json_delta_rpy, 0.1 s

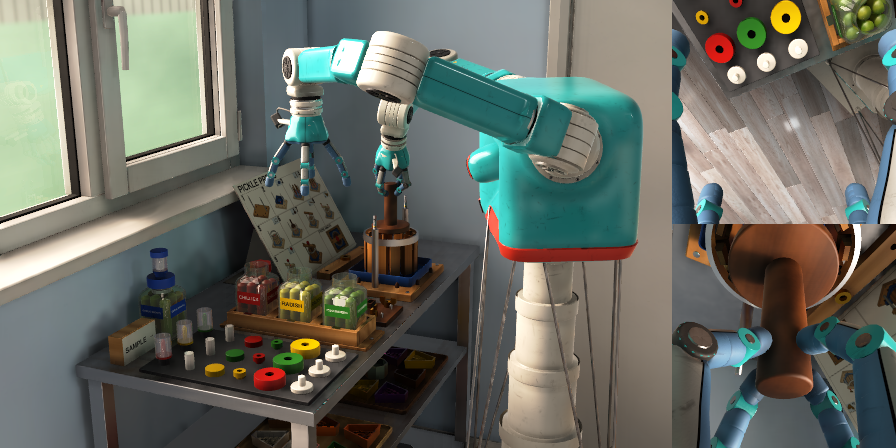R 316 -377 240, 4 -36 -93, 77 -58 26, 27, tips 0 -19 121, 19 0 121, 0 21 121, -21 0 122. L 479 104 369, 0 0 -100, 0 -100 0, 126, tips 0 73 123, 73 0 123, 0 -73 123, -73 0 123. Base. Camera 346 1711 732, 5 -96 -27, -100 -5 -1

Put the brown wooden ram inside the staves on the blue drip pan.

{"right": {"position": {"x": -0.2, "y": 0.5, "z": -7.7}, "grip": 0.09, "index": {"index_x": 0.0, "index_y": 0.0, "index_z": 1.0}}}
